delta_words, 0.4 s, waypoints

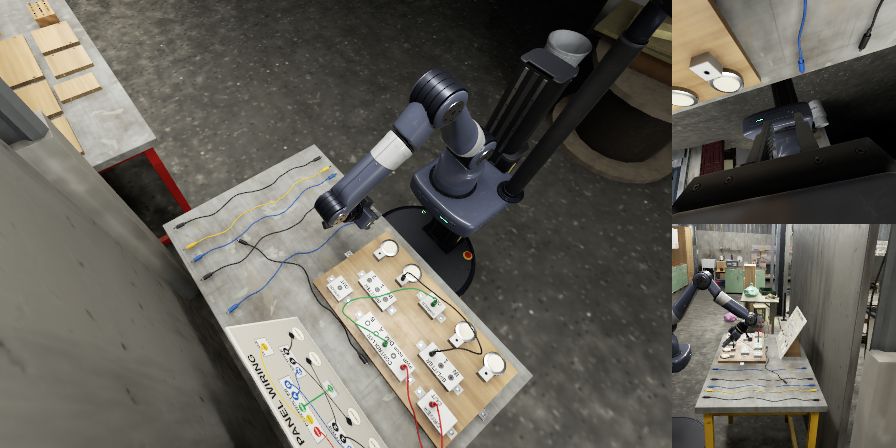R 134 867 545, 55 72 42, -60 0 80, 31. Base. Camera 1008, 2 87 50, 100 -3 0

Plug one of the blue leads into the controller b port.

R left 12 down 73 away 57 tipaway 6 ccw 1 tipright 8 B500499500
